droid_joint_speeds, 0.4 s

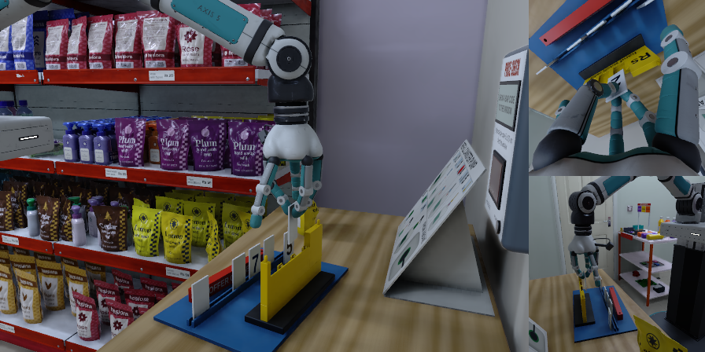R joints -6 55 64 -1 58 20, 753 68 169, 4 -1 -100, 97 -24 4, 2, tips 0 -8 146, 90 -29 145, 6 7 147, -6 7 147, -89 -29 146. Torso joints 727. Base. Camera 844 -617 380, -20 96 -22, 98 21 0

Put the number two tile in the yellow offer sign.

[-0.01, 0.04, -0.05, 0.00, 0.02, 0.19, 1.00, 0.000, 0.000, 0.000, 0.000, 0.000, 0.000, 0.000, 0.000, 0.000, 0.000, 0.000, 0.000, 0.000, 0.000, 0.000, 0.000, 0.000, 0.000, 0.000]
